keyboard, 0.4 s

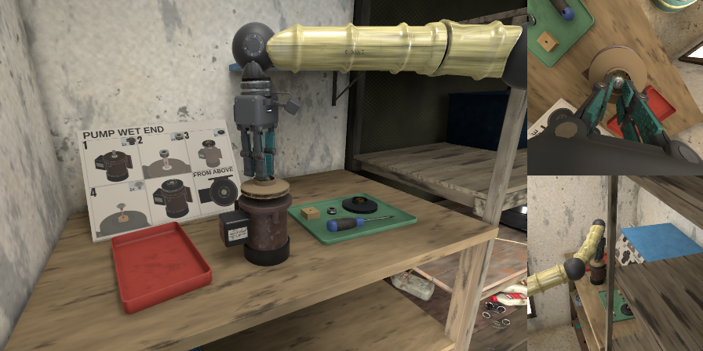R -14 162 578, 0 100 0, -55 0 -83, 17. Camera 365, -1 30 95, 100 3 0

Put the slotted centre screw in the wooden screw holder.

> d6 r2 w5 e31
